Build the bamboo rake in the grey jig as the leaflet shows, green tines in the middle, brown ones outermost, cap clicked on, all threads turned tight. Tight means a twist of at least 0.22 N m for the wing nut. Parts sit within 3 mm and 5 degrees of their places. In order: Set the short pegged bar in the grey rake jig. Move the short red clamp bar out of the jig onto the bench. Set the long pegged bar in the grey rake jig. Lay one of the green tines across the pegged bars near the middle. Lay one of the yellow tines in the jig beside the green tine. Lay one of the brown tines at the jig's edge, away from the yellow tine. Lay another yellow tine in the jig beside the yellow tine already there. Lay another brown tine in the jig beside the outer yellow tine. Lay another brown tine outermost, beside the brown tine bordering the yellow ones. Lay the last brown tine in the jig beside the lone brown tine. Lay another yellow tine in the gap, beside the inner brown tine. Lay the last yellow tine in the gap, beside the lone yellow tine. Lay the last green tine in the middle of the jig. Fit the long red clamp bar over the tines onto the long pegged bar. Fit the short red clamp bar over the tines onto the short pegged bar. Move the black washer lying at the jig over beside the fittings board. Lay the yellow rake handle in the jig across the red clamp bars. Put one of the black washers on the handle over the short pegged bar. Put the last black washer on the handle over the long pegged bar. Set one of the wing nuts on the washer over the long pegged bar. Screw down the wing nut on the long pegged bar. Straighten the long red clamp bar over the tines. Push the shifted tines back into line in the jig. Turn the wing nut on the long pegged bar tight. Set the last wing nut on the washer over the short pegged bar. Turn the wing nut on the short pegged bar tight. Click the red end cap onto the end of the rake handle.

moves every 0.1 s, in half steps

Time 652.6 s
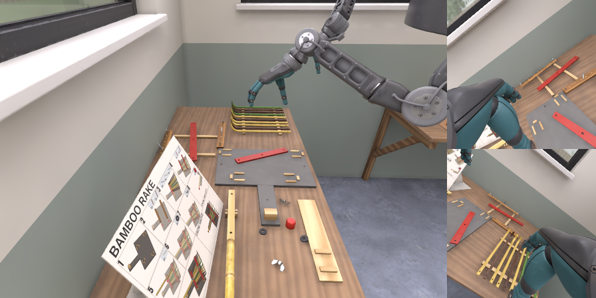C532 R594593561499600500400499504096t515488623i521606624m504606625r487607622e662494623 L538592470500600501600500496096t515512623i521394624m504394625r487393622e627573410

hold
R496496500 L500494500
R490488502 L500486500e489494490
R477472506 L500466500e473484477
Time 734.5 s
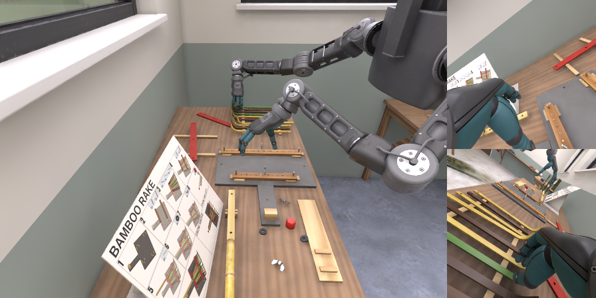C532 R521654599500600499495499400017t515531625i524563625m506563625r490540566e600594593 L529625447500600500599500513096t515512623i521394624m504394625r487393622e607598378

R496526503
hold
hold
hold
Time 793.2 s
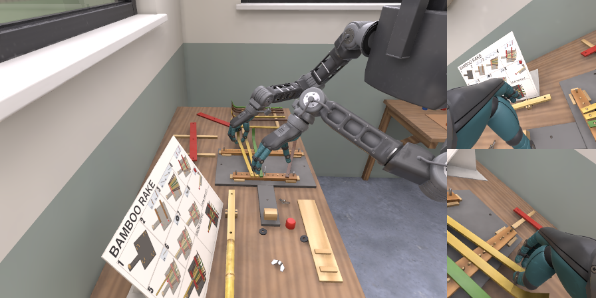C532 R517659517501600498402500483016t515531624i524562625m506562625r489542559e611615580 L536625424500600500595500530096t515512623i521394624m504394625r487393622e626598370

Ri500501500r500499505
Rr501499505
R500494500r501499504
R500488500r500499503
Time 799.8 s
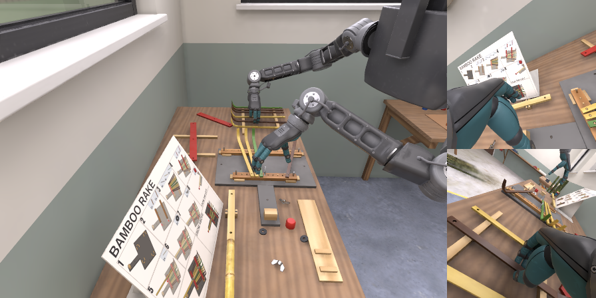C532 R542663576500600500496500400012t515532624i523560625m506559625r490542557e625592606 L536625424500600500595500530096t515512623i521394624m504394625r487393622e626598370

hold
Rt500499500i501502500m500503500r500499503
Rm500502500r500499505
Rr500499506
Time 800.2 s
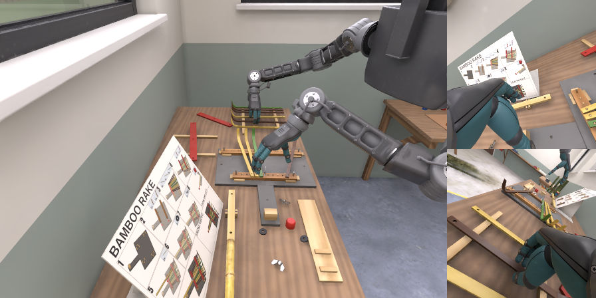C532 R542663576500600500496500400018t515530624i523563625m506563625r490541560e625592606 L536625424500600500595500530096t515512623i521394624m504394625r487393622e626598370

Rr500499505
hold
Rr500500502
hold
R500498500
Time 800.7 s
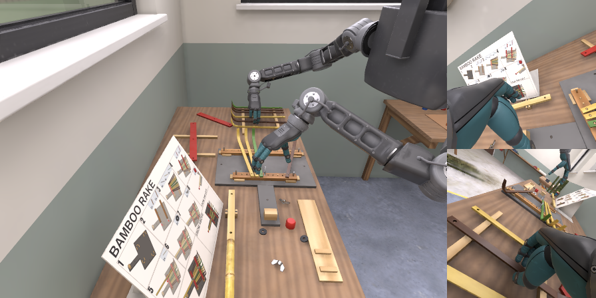C532 R542663576500600500496500400019t515530624i524564625m506563625r490540565e625592606 L536625424500600500595500530096t515512623i521394624m504394625r487393622e626598370

R500490500
R497478501t500501500m500499500
R483466503500502500500i500499500
R461460502e469482504
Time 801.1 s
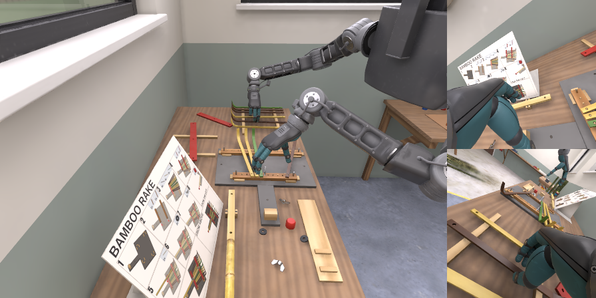C532 R541659576500600501495500400017t515531624i524563625m506563625r490540566e625591606 L537625424500600500595500530096t515512623i521394624m504394625r487393622e626598370

R427464503500504500500
R402474508500506500500m500501500e412484484
R403490509500506500500e413496473
R424504508500504500500e430508469
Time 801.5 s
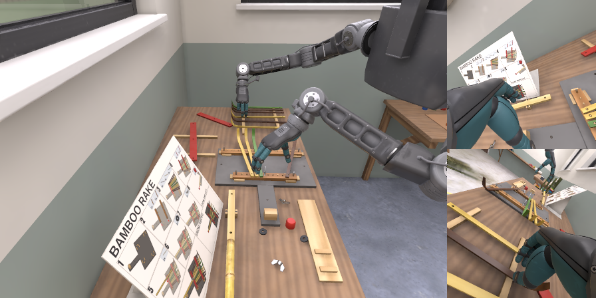C532 R524654577500600500492500400017t515531624i524563625m506563625r490540566e609588604 L536625424500600500595500530096t515512623i521394624m504394625r487393622e626598370

R459520501
R485522499
R500516500
hold
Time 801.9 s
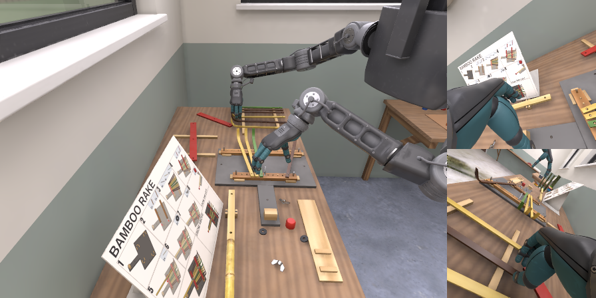C532 R519657578501600500491500400017t515531624i524563625m506564625r490540566e604591600 L537625424500600500595500530096t515512623i521394624m504394625r487393622e626598370

hold
hold
R500510500
R500522500499502502500
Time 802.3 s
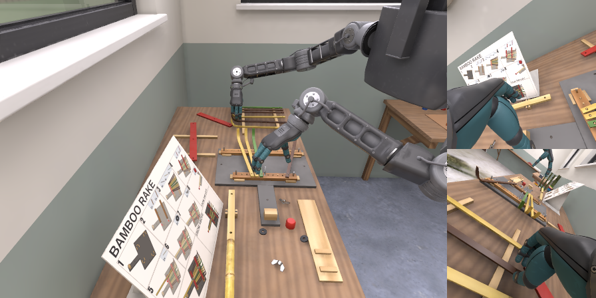C532 R519659578500600500491500400017t515531624i524563625m506564625r490540566e604591600 L536625424500600500595500530096t515512623i521394624m504394625r487393622e626598370

R500528500
R500526500t500505500i500496500m500495500
R500516500
Rt500505500i500495500m500495500
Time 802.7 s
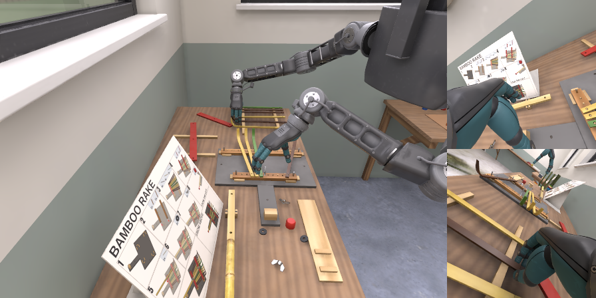C532 R519663578499600500490500400011t515534625i524560625m506560626r490540566e604594598 L536625424500600500595500530096t515512623i521394624m504394625r487393622e626598370

Rt500500499m500499500
Rt500506498i500498499m500497498
Rt501513496i499496498m500495497r500500497
Rt502517495i499494498m500493497
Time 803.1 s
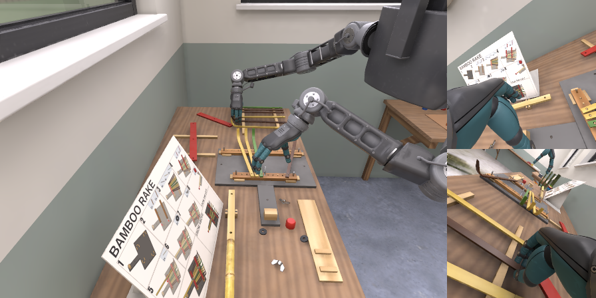C532 R519663578499600500490500400009t515535624i524559625m507559625r490540564e604594598 L536625424500600500595500530096t515512623i521394624m504394625r487393622e626598370

Ri499493498r500500497
Rr500500497
Ri498492497m499492497
R500498500r500501497
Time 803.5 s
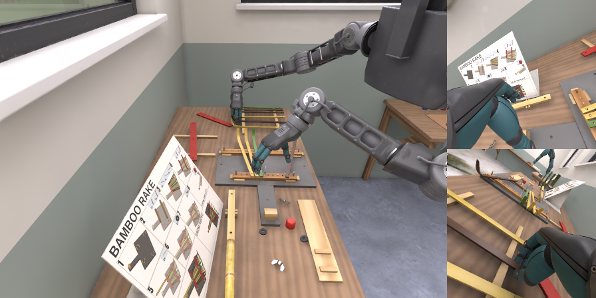C532 R519663578499600500490500400008t515536624i524559625m507559625r490541560e604594598 L536625424500600500595500530096t515512623i521394624m504394625r487393622e626598370

R500488500
R500476500r500501497
R498460499
R499446497
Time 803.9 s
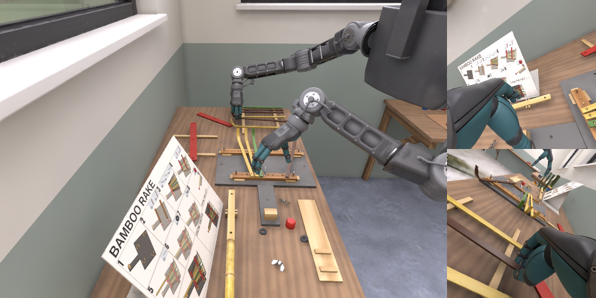C532 R519657578499600500490500400008t515536624i523559625m506559625r490542557e604592600 L537625424500600500595500530096t515512623i521394624m504394625r487393622e626598370

R498426490500506500500m499493497r500501498
R497412476500516500500
R491416446500534500500
R488432418500550500500e524470523
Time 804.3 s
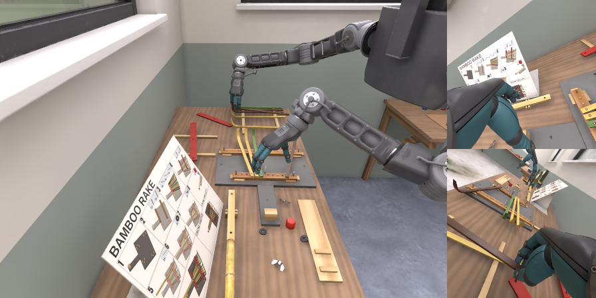C532 R518640570499600501474500404008t515536624i523559625m506559625r490543555e608585605 L536625424500600501595500530096t515512623i521394624m504394625r487393622e626598370

R486460396500562500500
R484482386499568502500
R485498385499570502500e497516492
R484500386499570502500e487546473
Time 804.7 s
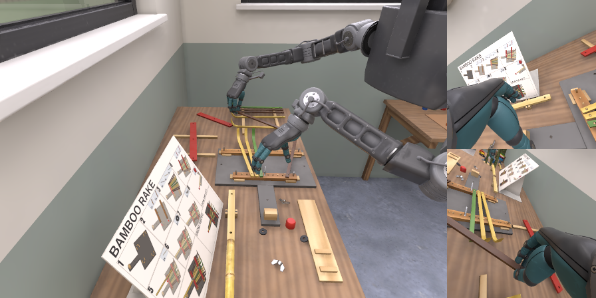C532 R514637548499600502433501426008t515536624i523559625m506559625r490543555e610583607 L537625424500600500595500530096t515512623i521394624m504394625r487393622e626598370

R482502385499570502500e477570452
R482504381499572502500e466584431
R482510390501566503500
R484522404500558504500
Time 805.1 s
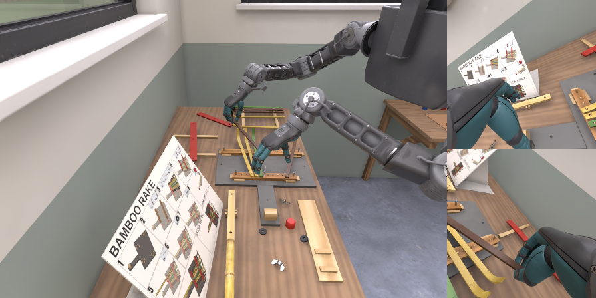C532 R511638525499600502406500465008t515536624i523559625m506559625r490543555e603599594 L536625424500600500595500530096t515512623i521394624m504394625r487393622e626598370

R487538433501542503500t500515495
R494552459499528502500
R497550483
R500538496500504500500
